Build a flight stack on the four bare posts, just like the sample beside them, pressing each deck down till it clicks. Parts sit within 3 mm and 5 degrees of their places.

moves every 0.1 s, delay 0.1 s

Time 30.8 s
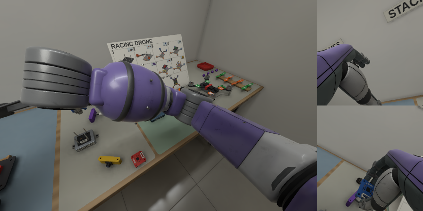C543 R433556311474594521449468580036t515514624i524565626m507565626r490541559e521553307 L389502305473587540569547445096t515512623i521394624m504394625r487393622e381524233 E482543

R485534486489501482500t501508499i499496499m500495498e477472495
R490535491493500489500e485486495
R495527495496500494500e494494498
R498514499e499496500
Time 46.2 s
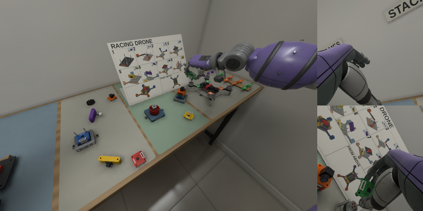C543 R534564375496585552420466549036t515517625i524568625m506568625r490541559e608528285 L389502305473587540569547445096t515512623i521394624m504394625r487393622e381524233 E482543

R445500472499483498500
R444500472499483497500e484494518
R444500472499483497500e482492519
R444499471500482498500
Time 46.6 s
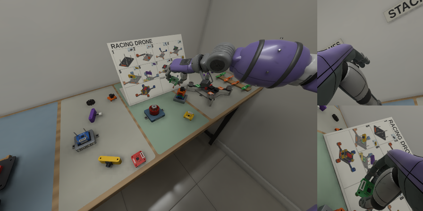C543 R513564364488586550410469531036t515517625i524568625m506568625r490541559e603527290 L389502305473587540569547445096t515512623i521394624m504394625r487393622e381524233 E482543

R445500471500482499500
R446500472500483499500
R446500472500483498500e469495522
R445500472501483499500e467494521
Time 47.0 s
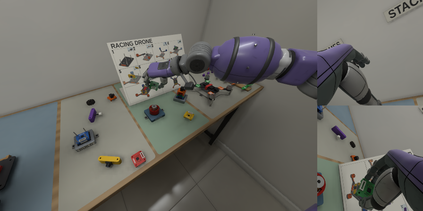C543 R489564352478586545404472506036t515517625i524568625m506568625r490541559e593526299 L389502305473587540569547445096t515512623i521394624m504394625r487393622e381524234 E482543

R446500472501484499500e464496520
R446501469501483499500e461498519
R447500467501483499500e460500517
R449499464498484498500e457498515
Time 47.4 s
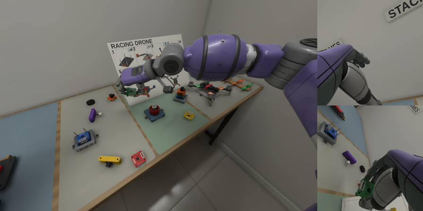C543 R466564339469586540405474482036t515517625i524568625m506568625r490541559e577524308 L389502305473587540569547445096t515512623i521394624m504394625r487393622e381524233 E482543

R452499460494485494500e452496513
R455498460490486489500e445494510
R457499459486486484500e438492506
R458500458484486481500e430494501
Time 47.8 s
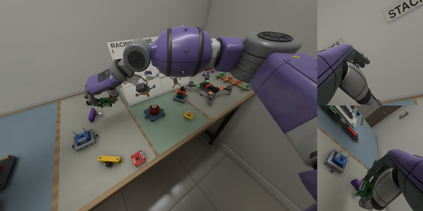C543 R445564322473593523408482464036t515517625i524568625m506568625r490541559e557523314 L389502305473587540569547445096t515512623i521394624m504394625r487393622e381525234 E482543

R459504458485487480500e426498494
R463511462488488484500e434503489
R471521470493491490500e451511489
R483526481497495495500e473514493
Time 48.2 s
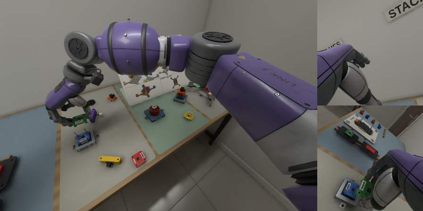C543 R430568304496600501414497449036t515517625i524568625m506568625r490541559e527522312 L389503305473587540569547445096t515512623i521394624m504394625r487393622e381525233 E482543

R493521491
R499510499
R501507500500500500500t500508499i499496500
R500503501
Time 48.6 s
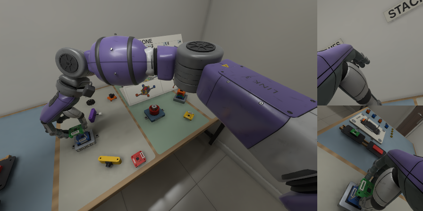C543 R427575300499600499416499446036t515517625i524568625m506568625r490541559e519526310 L389502305473587540569547445096t515512623i521394624m504394625r487393622e381524234 E482543

hold
hold
hold
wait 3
R500501500498499500500
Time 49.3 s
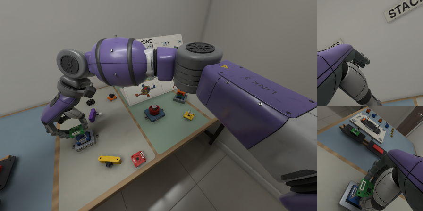C543 R427575300499600499416499446036t515517625i524568626m506568625r490541559e519526310 L389502305473587540569547445096t515512623i521394624m504394625r487393622e381524233 E482543

R501502500497499500500
R501503500
R501502500499500499500
R500501500
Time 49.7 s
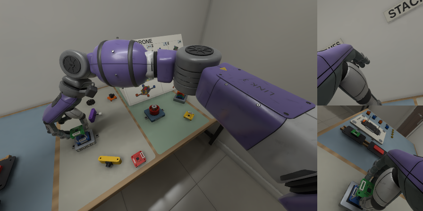C543 R427576300499600497416497446036t515517625i524568626m506568625r490541559e519528310 L389502305473587540569547445096t515512623i521394624m504394625r487393622e381524233 E482543

hold
hold
hold
R500502500
R500503500
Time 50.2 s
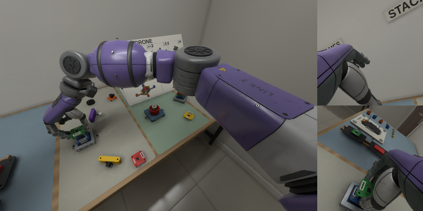C543 R427576300500600496416498446036t515517625i524568626m506568625r490541559e519528310 L389502305473587540569547445096t515512623i521394624m504394625r487393622e381524233 E482543

R500503500
R500502500
R500502500
hold
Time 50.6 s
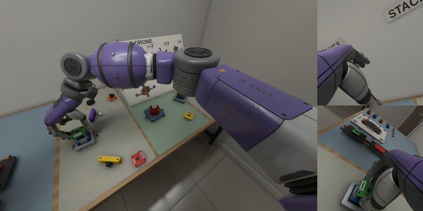C543 R427578300500600496416498446036t515517625i524568626m506568625r490541559e519529310 L389502305473587540569547445096t515512623i521394624m504394625r487393622e381524233 E482543

hold
hold
R500503500
R500507500
R500510500
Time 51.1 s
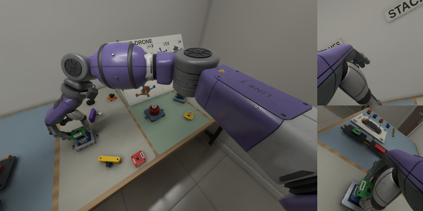C543 R427578300500600496416498446036t515517625i524568626m506568625r490541559e519529310 L389502305473587540569547445096t515512623i521394624m504394625r487393622e381524233 E482543

R500511500
R500509500
R500505500t500506499m501498500
Rt500502500i500499500m500499500
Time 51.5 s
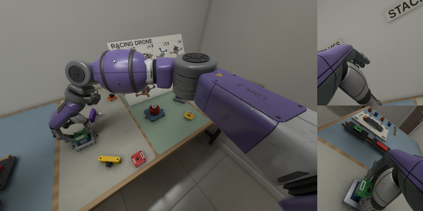C543 R427583300500600496416498446036t515517625i524568626m506568625r490541559e519532310 L389502305473587540569547445096t515512623i521394624m504394625r487393622e381524233 E482543

Rt500499500i500501500m500501500
Rt500499500i500502500
Rt500498500i500502500m500502500
Rt500498500i500503500m500503500
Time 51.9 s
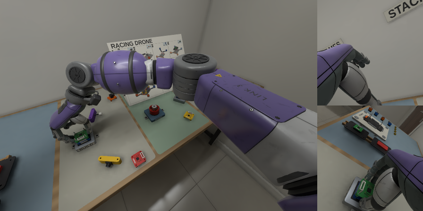C543 R427583300500600496416498446039t515515625i524569626m506570626r490541559e519532310 L389502305473587540569547445096t515512623i521394624m504394625r487393622e381524233 E482543

Rt500495500i500507500m500507500r500500501
Rt500496500i500510500m500508500r500499504
Rt500499500i500507499r500499505
Rt500502500r500499505
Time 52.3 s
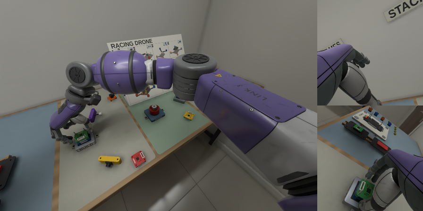C543 R427583300500600496416498446052t515511625i524578626m506577626r490541561e519532310 L389502305473587540569547445096t515512623i521394624m504394625r487393622e381524233 E482543

R500499500
R500492500t500502500r500500502
R498486499
R490488495501500501500e492490497
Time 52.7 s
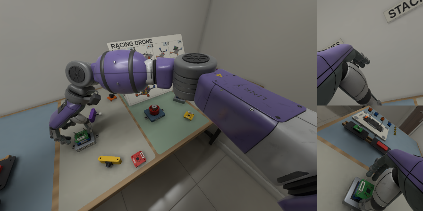C543 R427582300500600496416498446051t515513625i524580625m506579626r490540565e519531310 L389502305473587540569547445096t515512623i521394624m504394625r487393622e381524233 E482543

R482495491502500501500
R482503491502500500500
R488506494502500500500
R494509497
